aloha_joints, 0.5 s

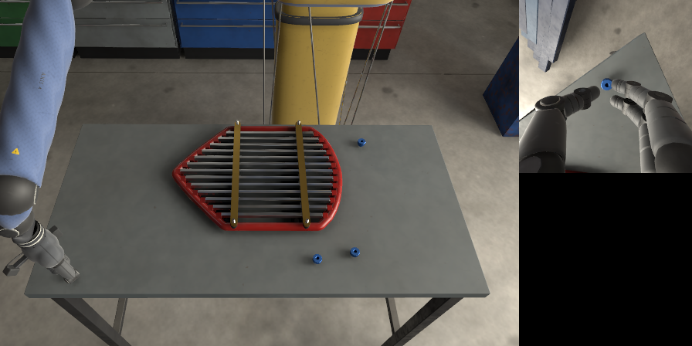R joints 85 44 -126 45 -56 24 -133, 874 -715 917, 0 1 -100, -61 -79 -1, 17, tips 0 -21 174, 15 19 177, -15 19 177. Torso joints 928. Base. Camera 1266 -231 1881, -59 1 -81, -1 100 1
[1.480, 0.774, -2.204, 0.791, -0.985, 0.418, -2.321, 0.11, 0.000, -0.021, 0.174, 0.015, 0.019, 0.177, -0.015, 0.019, 0.177, 0.928, 0.000, 0.000, 0.000]

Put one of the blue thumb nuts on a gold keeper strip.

[1.478, 0.776, -2.199, 0.802, -0.982, 0.395, -2.312, 0.19, 0.000, -0.026, 0.176, 0.015, 0.025, 0.178, -0.015, 0.025, 0.178, 0.928, 0.000, 0.000, 0.000]
